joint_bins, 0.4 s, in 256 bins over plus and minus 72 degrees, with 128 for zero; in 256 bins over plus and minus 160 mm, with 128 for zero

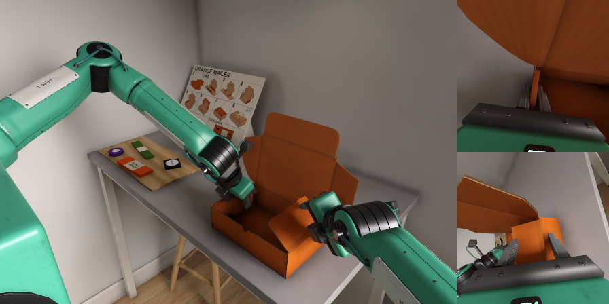R joints 77 56 -83 114 -103 35 73, 621 -128 91, 47 67 -58, 0 -65 -76, 64. L joints 108 23 -123 106 -112 62 89, 635 94 24, 47 7 -88, -2 -100 -9, 13. Torso joints 517. Base. Camera 122 -395 525, 62 65 -44, 72 -69 -2

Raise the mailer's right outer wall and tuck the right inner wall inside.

127 128 128 128 125 128 129 149 128 128 128 128 128 128 128 26 128 128 128 128
